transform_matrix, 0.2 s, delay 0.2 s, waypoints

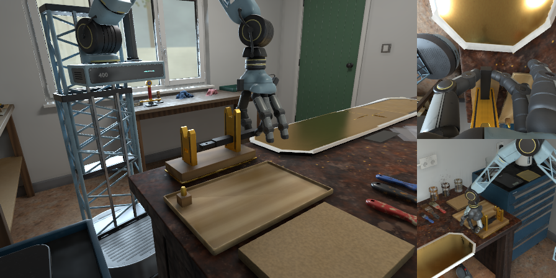R 727 157 980, 2 -4 -100, 98 -18 2, 17, tips 0 -23 175, 30 95 176, 0 18 178, -30 95 176. Camera 1173 -465 1203, -69 66 -32, 70 71 -4
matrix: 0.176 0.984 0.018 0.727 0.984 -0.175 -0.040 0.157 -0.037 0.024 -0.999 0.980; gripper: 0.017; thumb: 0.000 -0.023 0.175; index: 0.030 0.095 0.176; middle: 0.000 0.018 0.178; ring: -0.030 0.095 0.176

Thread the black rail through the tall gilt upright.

matrix: 0.176 0.984 0.016 0.723 0.984 -0.176 -0.043 0.133 -0.040 0.024 -0.999 0.980; gripper: 0.003; thumb: 0.000 -0.002 0.167; middle: 0.000 -0.013 0.162
